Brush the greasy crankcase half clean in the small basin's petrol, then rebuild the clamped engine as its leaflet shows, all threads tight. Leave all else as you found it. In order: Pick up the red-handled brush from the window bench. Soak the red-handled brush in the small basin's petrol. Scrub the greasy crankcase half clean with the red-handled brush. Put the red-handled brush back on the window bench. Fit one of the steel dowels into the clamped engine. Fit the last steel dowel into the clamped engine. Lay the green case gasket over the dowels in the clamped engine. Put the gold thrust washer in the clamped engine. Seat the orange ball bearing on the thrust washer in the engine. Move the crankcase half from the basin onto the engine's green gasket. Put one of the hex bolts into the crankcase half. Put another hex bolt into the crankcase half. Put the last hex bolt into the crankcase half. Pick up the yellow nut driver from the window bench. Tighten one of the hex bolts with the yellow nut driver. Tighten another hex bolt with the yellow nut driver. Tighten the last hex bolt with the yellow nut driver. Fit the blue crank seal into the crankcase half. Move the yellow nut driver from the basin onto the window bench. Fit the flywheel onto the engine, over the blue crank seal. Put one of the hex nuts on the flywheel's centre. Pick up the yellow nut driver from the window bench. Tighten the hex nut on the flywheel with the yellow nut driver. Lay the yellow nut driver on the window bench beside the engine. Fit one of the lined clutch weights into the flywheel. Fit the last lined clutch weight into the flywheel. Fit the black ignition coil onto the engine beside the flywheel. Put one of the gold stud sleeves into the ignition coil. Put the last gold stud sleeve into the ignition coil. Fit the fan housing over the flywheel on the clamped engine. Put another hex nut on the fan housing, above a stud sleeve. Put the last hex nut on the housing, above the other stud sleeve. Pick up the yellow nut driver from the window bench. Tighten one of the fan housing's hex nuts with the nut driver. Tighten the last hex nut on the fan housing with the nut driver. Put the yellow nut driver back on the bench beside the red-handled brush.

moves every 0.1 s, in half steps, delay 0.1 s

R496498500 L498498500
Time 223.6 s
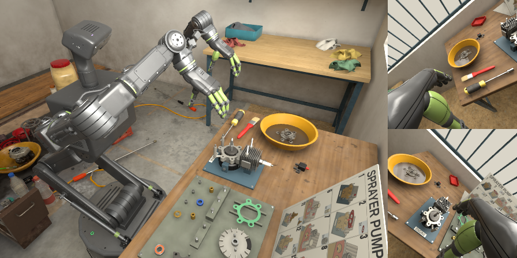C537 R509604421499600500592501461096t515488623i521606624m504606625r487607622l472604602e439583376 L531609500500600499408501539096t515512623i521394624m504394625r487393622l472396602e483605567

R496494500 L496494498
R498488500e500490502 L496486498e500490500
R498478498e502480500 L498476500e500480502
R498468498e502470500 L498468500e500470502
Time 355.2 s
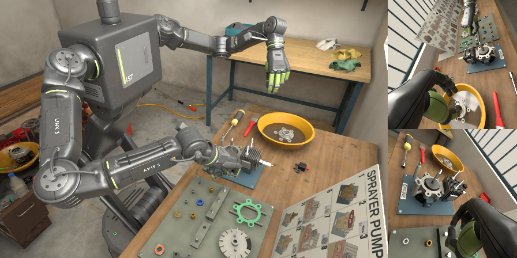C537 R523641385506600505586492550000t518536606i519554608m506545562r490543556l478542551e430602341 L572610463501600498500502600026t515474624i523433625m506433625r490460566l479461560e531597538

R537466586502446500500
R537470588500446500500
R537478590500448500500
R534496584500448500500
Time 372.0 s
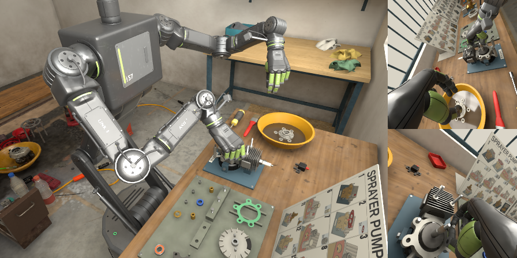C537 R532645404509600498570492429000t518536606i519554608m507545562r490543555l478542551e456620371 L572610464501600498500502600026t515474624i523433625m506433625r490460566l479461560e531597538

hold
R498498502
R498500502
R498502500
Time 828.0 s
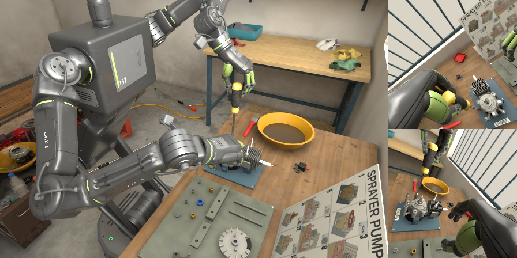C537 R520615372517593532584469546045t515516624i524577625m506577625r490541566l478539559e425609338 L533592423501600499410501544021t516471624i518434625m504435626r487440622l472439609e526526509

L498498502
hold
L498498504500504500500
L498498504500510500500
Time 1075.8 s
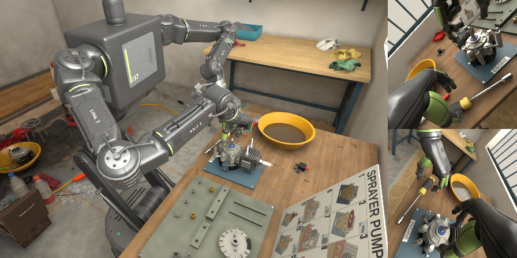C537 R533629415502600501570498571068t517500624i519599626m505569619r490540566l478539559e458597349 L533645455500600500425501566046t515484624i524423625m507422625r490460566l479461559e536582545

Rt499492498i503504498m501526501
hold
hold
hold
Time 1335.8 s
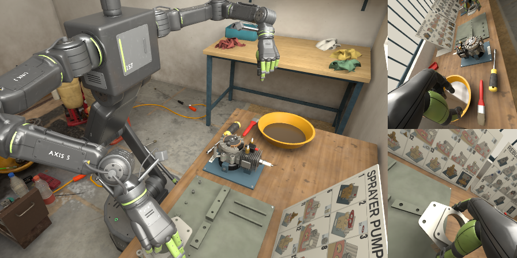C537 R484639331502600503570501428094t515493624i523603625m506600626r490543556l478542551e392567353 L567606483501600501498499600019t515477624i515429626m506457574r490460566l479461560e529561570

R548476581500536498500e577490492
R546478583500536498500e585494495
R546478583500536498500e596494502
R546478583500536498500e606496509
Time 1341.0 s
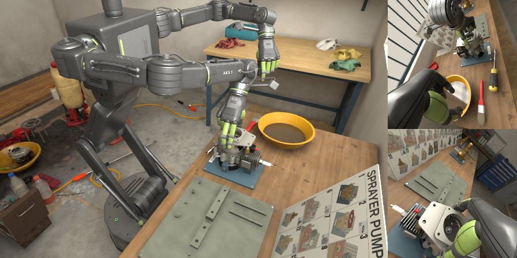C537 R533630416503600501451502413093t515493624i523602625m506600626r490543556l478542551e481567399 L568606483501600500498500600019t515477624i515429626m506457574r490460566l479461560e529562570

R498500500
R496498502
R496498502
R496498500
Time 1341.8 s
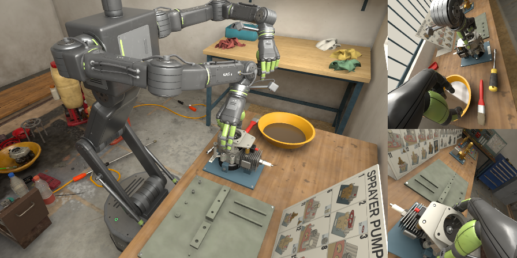C537 R533631416503600501451502413093t515493624i523602625m506600626r490543556l478542551e481568399 L568606483501600500498500600019t515477624i515429626m506457574r490460566l479461560e529562570

hold
R496498500
R496498500
Rt501528503i498488503m500480500
hold
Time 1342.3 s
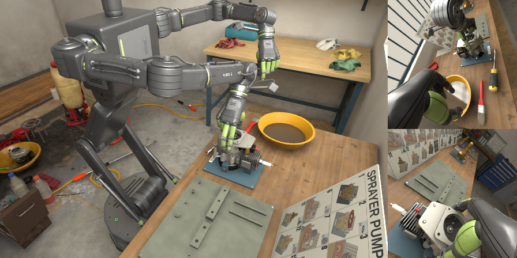C537 R533631416503600501451502413093t515493624i523602625m506600626r490543556l478542551e481568399 L568606483501600500498500600019t515477624i515429626m506457574r490460566l479461560e529562570

hold
R496502500
R496506502m501482499
R496508502
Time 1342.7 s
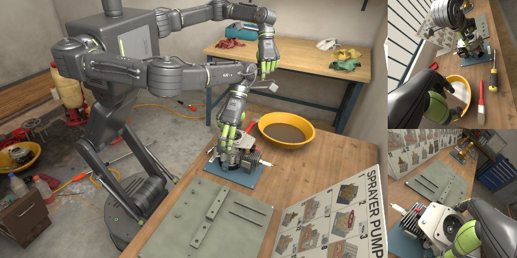C537 R533632416503600500451502413094t515492624i524602625m506599627r490543556l478542551e481568399 L568606483501600500498500600019t515477624i515429626m506457574r490460566l479461560e529562570

R498506502
R498502500
hold
hold
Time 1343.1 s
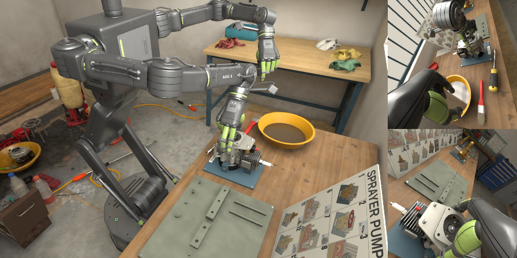C537 R533633416503600500451502413094t515492624i524603625m506599627r490543556l478542551e481569399 L568606483501600500498500600019t515477624i515429626m506457574r490460566l479461560e528562570

Rt501522503i499491502m501487499
Rt500507502i500497501m500495500
Rt500499500i500501500m500501500
Rt500498499m500503500
Rt501499500
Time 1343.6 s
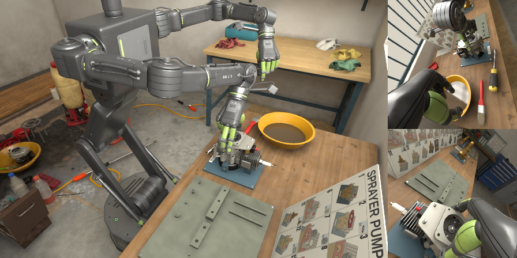C537 R533633416503600500451502413096t514489623i524604625m506601627r490543556l478542551e481569399 L568606483501600500498500600019t515477624i515429626m506457574r490460566l479461560e529562570

R496500500
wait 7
Ri499499500
hold
hold
Rt499501500
hold
hold
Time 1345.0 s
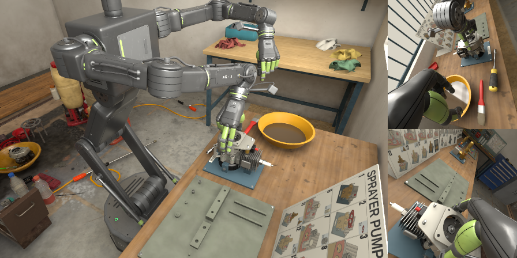C537 R533633416503600500451502413096t515488623i523604625m506602627r490543556l478542551e481569399 L568606483501600500498500600019t515477624i515429626m506457574r490460566l479461560e529562570

hold
hold
hold
Rt500501500
hold
hold
hold
Rt501502500
hold
Rt501502500i500501499
Rt500503501
Rt500504501
Rt500503501
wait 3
Rt500502500
hold
Rt499502500
hold
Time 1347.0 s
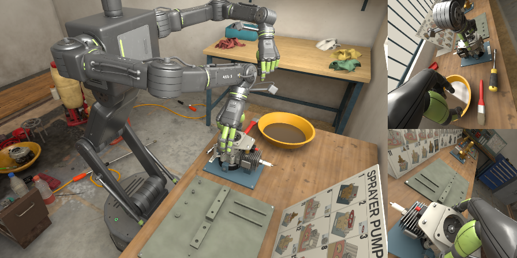C537 R533633416503600500451502413096t516491623i524605625m506602627r490543556l478542551e481569399 L568606483501600500498500600019t515477624i515429626m506457574r490460566l479461560e529562570

hold
hold
hold
Ri499501499
hold
Ri500502499
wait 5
Ri500502498
hold
hold
hold
hold
Ri500503498
Ri500503498
hold
R498492500
R496472500
R496458500
R498454498t500500501i500501500
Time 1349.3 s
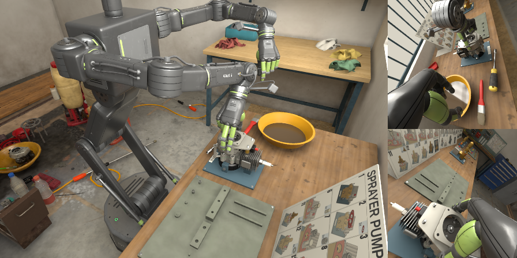C537 R533631416503600501451502413096t515492623i523605624m506603627r490543556l478542551e481568399 L568606483501600500498500600019t515477624i515429626m506457574r490460566l479461560e529562570

R498464498t500496500i500501500m500501500r500499502l500499501
R496482498m500502500r501497503l501498505
R496494500t500497500m501503499r500498506l500499503
Rr500499504l501499505
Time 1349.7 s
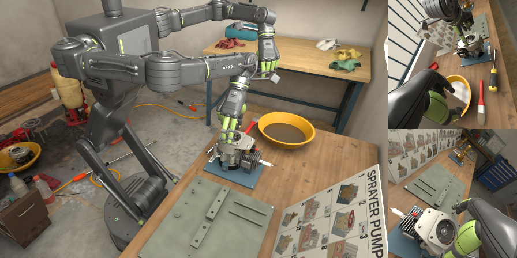C537 R533624416503600501451502413096t515489623i523605625m506604627r490541558l478541553e480565398 L568606483501600500498500600019t515477624i515429626m506457574r490460566l479461560e529562570

Rl501499504
R498492500r500500502e500488504
R498478500r500500502l500499502e503472508
R496474498r500500502e501470506
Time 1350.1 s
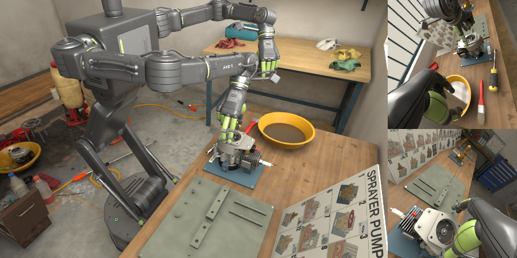C537 R533624416503600501451502413096t515488623i523605625m507606626r490540562l479539558e480564398 L568606483501600500498500600019t515477624i515429626m506457574r490460566l479461560e529562570

R496484500r500500502l500500501
Rr500500502
hold
hold
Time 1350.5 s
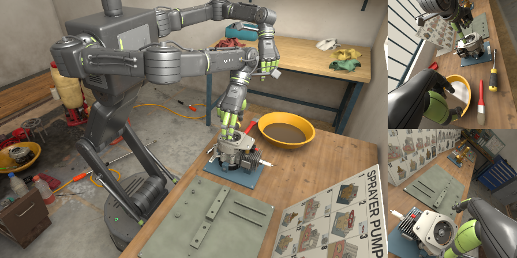C537 R533620416503600500451502413096t515488623i523605625m507606626r490540565l478539559e480560399 L568606483501600500498500600019t515477624i515429626m506457574r490460566l479461560e529561570

B502500500
B511497500
B523494501
B534491501
B541489500
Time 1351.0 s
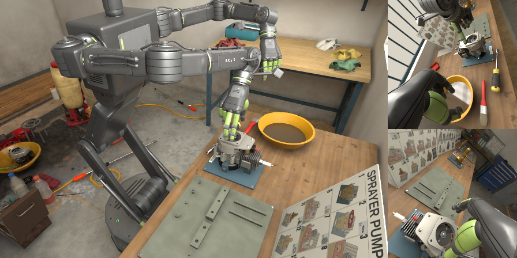C537 R536620414503600500451502413096t515488623i523605625m507606626r490540565l478539559e484560395 L570606481501600500498500600019t515477624i515429626m506457574r490460566l479461560e532561566

B542489500
B538490501
R491494505 B530492501
B519495500
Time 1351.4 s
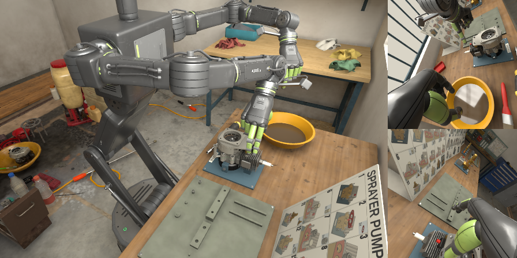C537 R551621399503600501451502413096t515488623i523605625m507606626r490540565l478539559e497560383 L586607466500600501498499600019t515477624i515429626m506457574r490460566l479461560e545561553

hold
hold
hold
hold
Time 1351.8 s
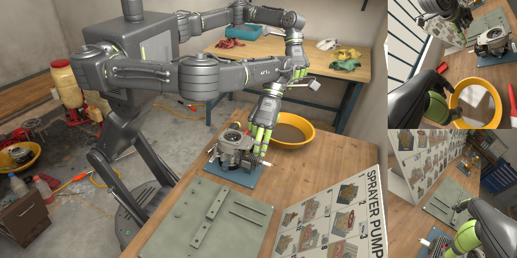C537 R553620397503600500451502413096t515488623i523605625m507606626r490540565l478539559e501559379 L588606464501600500498500600019t515477624i515429626m506457574r490460566l479461560e548561551

hold
hold
hold
hold
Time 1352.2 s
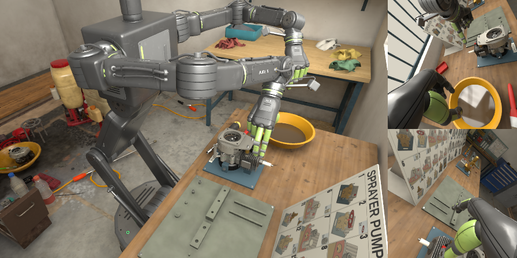C537 R554621397503600501451502413096t515488623i523605625m507606626r490540565l478539559e501560379 L588607463500600501498499600019t515477624i515429626m506457574r490460566l479461560e549561550

hold
hold
hold
Ri498501499m499490500
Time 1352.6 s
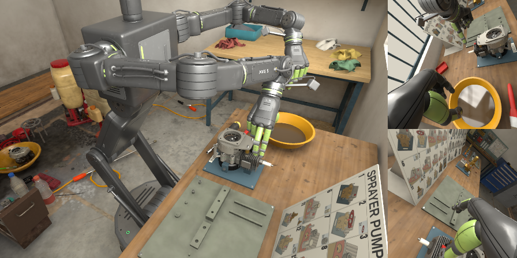C537 R553620397503600500451502413096t515488623i523605625m507606626r490540565l478539559e501560379 L588606464501600500498500600019t515477624i515429626m506457574r490460566l479461560e549561550

Ri496501499m498467492
Ri493502499m499447471
Rm500453457
Ri496503499m504476464
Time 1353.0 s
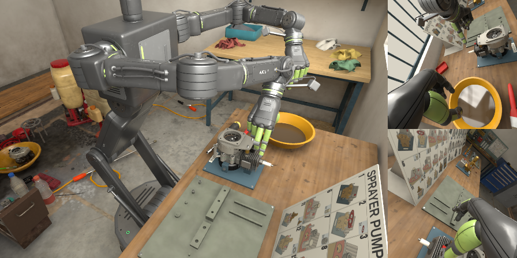C537 R554621397503600501451502413082t515488623i519603625m502568614r490540565l478539559e501560379 L588606463501600500498500600019t515477624i515429626m506457574r490460566l479461560e549561550

hold
Rm500498493
Rm500500495
Rm500500496
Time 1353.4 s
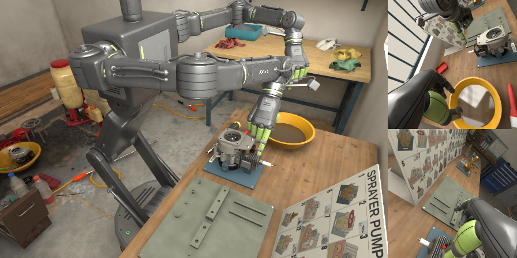C537 R553620397503600500451502413072t515488623i515605624m506544578r490540565l478539559e501560379 L588606464501600500498500600019t515477624i515429626m506457574r490460566l479461560e549561550

hold
hold
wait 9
R484498498500476500500t500515501i500485501e493474489
R470500497500450500500t500516500i500483499e481444474
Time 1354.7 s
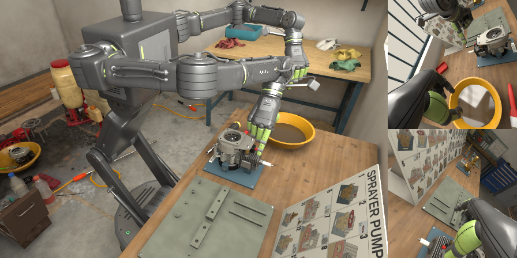C537 R553620397503600501451502413072t515488623i515605624m506544574r490540565l478539559e501560379 L588606464501600500498500600019t515477624i515429626m506457574r490460566l479461560e549561550

R460500494498438500500t500513498i500486495e472446463
R456500494498432502500t500509492i501487483e466460456
R458502494498430502500t501512484i501489485e463476450
R460502496500430502500i501490490e459490446
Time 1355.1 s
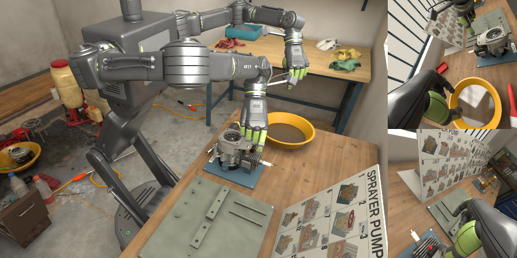C537 R546621396503600500494500400042t515507621i515582617m506544574r490540565l478539559e494549371 L588606464501600500498500600019t515477624i515429626m506457574r490460566l479461560e549561550

R460502496500430502500t500511491i501490498
R458500496498430500500t500510497i501489500
R458500498498430500500t501510499i501495500
R456502497500430500500t501505500
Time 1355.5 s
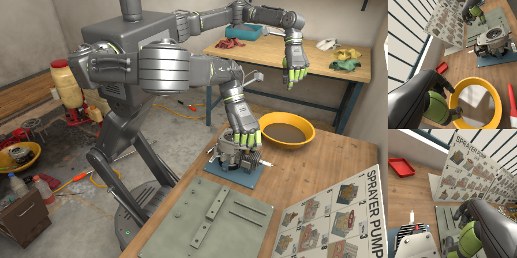C537 R538622395503600500547498412020t516521607i517568608m506544574r490540565l478539559e484546358 L588606463501600500498500600019t515477624i515429626m506457574r490460566l479461560e549561550

R458502496500430500500t500500499i501496498m500500499r500501499l501500499e429490446
R458502496500430500500t500497499i500498500m500501500r500500501l501500500e423492450
R458504496500430500500t501502500m500500501r500500501e417500451
R458506496500430500500t501504500m500500501
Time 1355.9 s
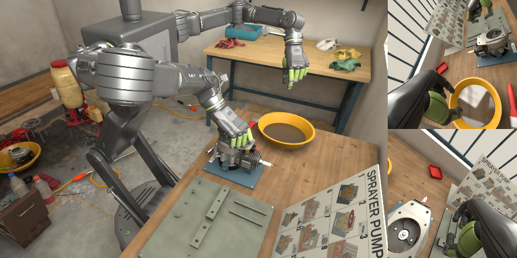C537 R529622395504600500586497449015t517524606i518565607m506544574r490540565l479539559e468544346 L588606464501600500498500600019t515477624i515429626m506457574r490460566l479461560e549561550

R458508496500430500500
R458512496500430500500t500503498i501495498m500500499r500500499e409530463
R460514496500428500500t500508497i501491496m500500497r500500497l500500498e411542467
R462516498500428500500t500501500i500499500m500500499r500501500l499500500e428528479
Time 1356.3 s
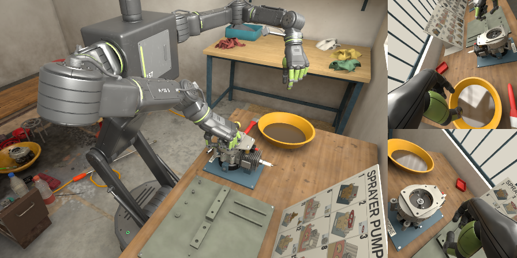C537 R520624394504600501600496501010t518529606i518564607m506544574r490540566l479539559e449547337 L588606464501600500498500600019t515477624i515429626m506457574r490460566l479461560e549561550

R466518499500436500500t500498502i499504502m500500501r500500501l500500501
R472518499502444500500
R476516500502448500500
R482514498500454500500e509478507
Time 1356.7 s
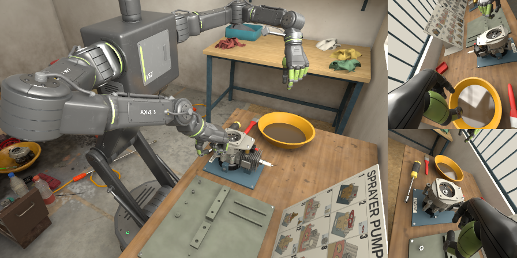C537 R513628393504600503588495548009t518530606i518564608m506544574r490540566l479539560e438548335 L588606463501600500498500600019t515477624i515429626m506457574r490460566l479461560e549561550

R486514499500458500500e497516494
R484516500502460500500e487548487
R480520500502452500500e486570484
R478528498500438500500e501578490
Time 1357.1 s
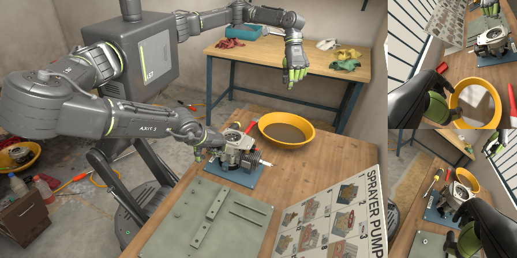C537 R510632393504600504568494573010t518529607i518564608m506544574r490540566l479539560e437550334 L588606464501600500498500600019t515477624i515429626m506457574r490460566l479461560e549561550

R480532498502428498500e524560498
R484534500504426498500
R488534501502428498500
R490536499500428500500
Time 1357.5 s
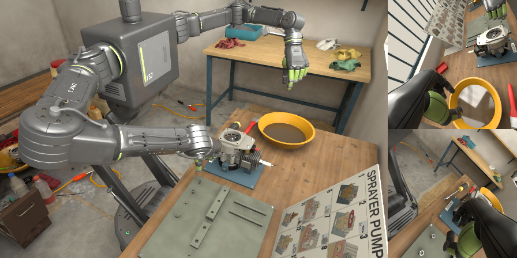C537 R507639392502600506524494597010t518529607i518564608m506544574r490540566l479539560e441564333 L588606463501600501498499600019t515477624i515429626m506457574r490460566l479461560e549562550

R494536499500428500500e572526519
R496536500502428500500e574520524
R496538500502440500500
R496542500500456500500
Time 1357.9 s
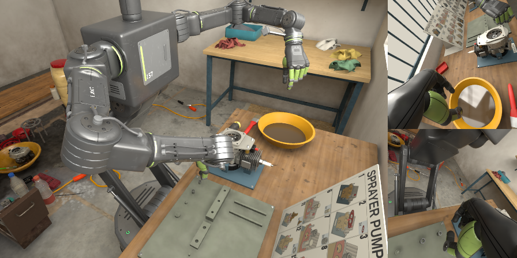C537 R505647392499600507470493595010t518529607i518564608m506544574r490540566l479539560e456570337 L588606463501600500498500600019t515477624i515429626m506457574r490460566l479461560e549561550

R498528498500474500500
R496512498500490500500
hold
R498498500498500500500
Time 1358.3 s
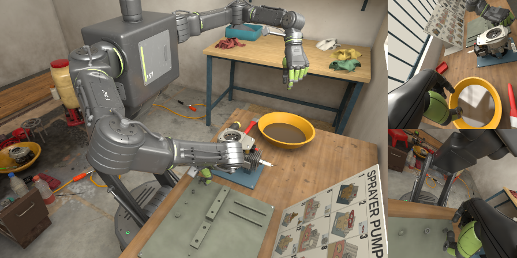C537 R505654392498600507449493586010t518529607i518564608m506544574r490540566l479539560e462574340 L588606464501600500498500600019t515477624i515429626m506457574r490460566l479461560e549561550

hold
hold
hold
R498516500
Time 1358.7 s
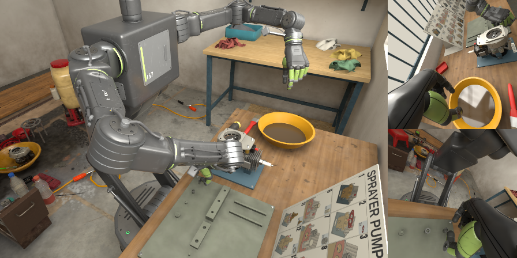C537 R505654392498600506449494586010t518529607i518564608m506544574r490540566l479539560e463574340 L588606464501600500498500600019t515477624i515429626m506457574r490460566l479461560e549561550

R498532500
R498532500
R498526500e511508507
R498514500e508504505
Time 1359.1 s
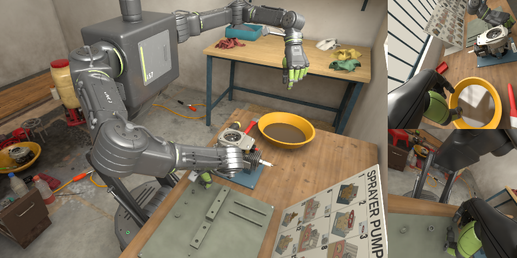C537 R505660392497600506450493586010t518529607i518564608m506544574r490540566l479539560e463578341 L588606464501600500498500600019t515477624i515429626m506457574r490460566l479461560e549561550

hold
hold
hold
Rt500505500i501495500
hold
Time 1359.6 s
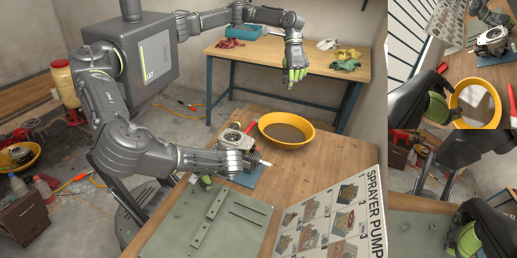C537 R505661392498600506449494586010t518529606i518564608m506544574r490540566l479539560e464578342 L588606464501600500498500600019t515477624i515429626m506457574r490460566l479461560e549561550

Ri501495500
Rt500502500i500495500
Ri500495500
Rt500502500i500495500
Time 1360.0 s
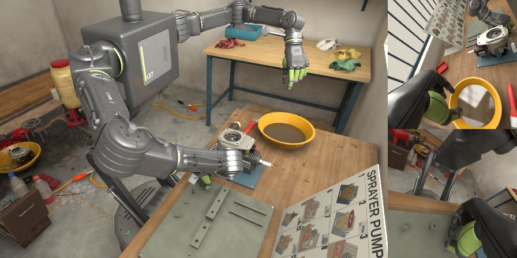C537 R505661392498600506450494586002t518534606i519558608m506544574r490540566l479539560e464578342 L588606464501600500498500600019t515477624i515429626m506457574r490460566l479461560e549561550

Rt500499499i500499499
R498500500t501502498i501497497m500500497r500501498l500500498
Rt501503498r500500497l501500497
Rt500504498i501496498m500500497r500500497
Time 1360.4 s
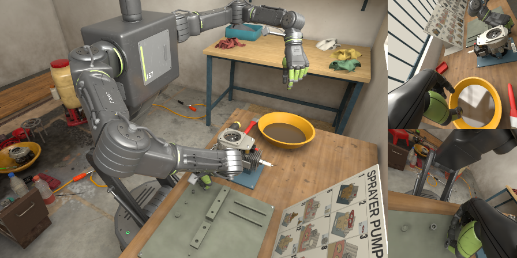C537 R505662392498600506450494586001t518534606i519556608m506544573r490540565l479539559e464578342 L588606464501600500498500600019t515477624i515429626m506457574r490460566l479461560e549561550

Rt500504499m500500497r500500497l501501497
Rm500500497r500500497
Ri500495498m500500497r500500497l500500498
R498494500m500500497r500500497l500500498
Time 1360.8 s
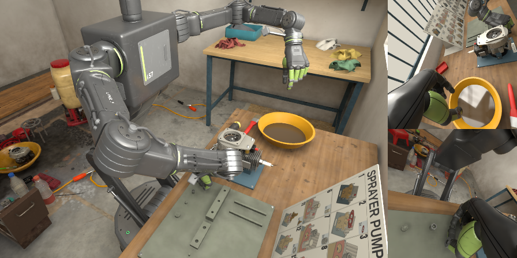C537 R505662392498600506450494586000t518535606i519556607m506544569r490540561l479540555e464578342 L588606464501600500498500600019t515477624i515429626m506457574r490460566l479461560e549561550

R498486500m500500497l500500498
R498478500t500504498m500500497r500501498l500501498
R498472500
R498474500m500501498r499501498l500501498
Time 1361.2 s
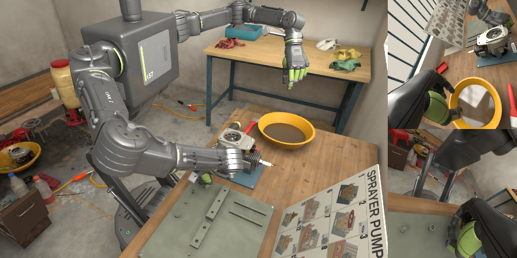C537 R505659392498600506450494586000t518535606i519555608m506544565r490540558l479540553e464577341 L588606464501600500498500600019t515477624i515429626m506457574r490460566l479461560e549561550

hold
hold
Rr500502499l500501500
hold
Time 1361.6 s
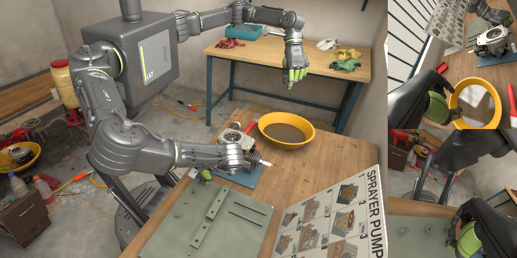C537 R505656392498600506450494586000t517535606i519555608m506545563r490542556l478542551e463575341 L588606464501600500498500600019t515477624i515429626m506457574r490460566l479461560e549561550

hold
R500470502500518500500
R506440505500538500500e464464480
R517422508498550500500e466456482
R530418517498558500500e467456485
